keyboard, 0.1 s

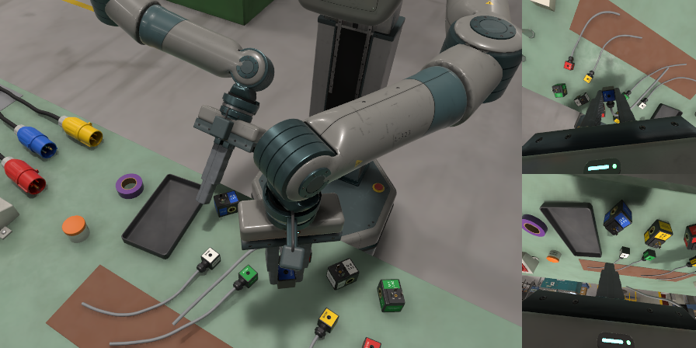R -117 673 516, -37 71 -60, 85 0 -53, 0. L 32 607 317, 0 100 0, -99 0 -11, 27. Camera 784, -1 76 65, 100 1 0

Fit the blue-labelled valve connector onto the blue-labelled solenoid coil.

R> r1 w2 q1 z40 L> x10
